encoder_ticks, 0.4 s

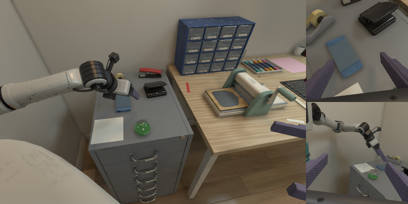R joints 28 29 -9 101 -59 89 -54, 396 -78 277, -21 98 -7, 98 21 -6, 128. L joints 8 73 -12 124 -140 76 59, 488 437 119, 59 24 -77, 36 -93 -1, 102. Torso joints 317. Camera 139 47 532, 61 42 -67, 57 -82 0
2364,2378,1946,3198,1375,3063,1433,128,2141,2877,1910,3459,456,2909,2722,102,317

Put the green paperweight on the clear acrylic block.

2364,2378,1945,3198,1374,3063,1434,128,1850,2991,2117,3560,516,2763,2701,102,317
